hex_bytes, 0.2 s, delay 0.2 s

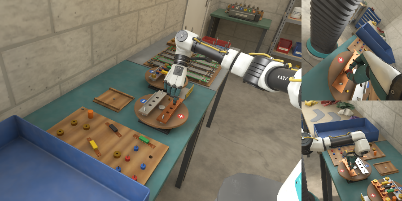R 162 502 765, 0 100 0, -31 0 -95, 4, tips 15 32 124, 16 58 126, 7 45 63, -10 43 56, -22 41 51. Base. Camera 598, 7 56 82, 99 -12 0

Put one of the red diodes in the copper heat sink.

8007FA81D800800800FFF800800800800800800800800800800800800800800800800800800
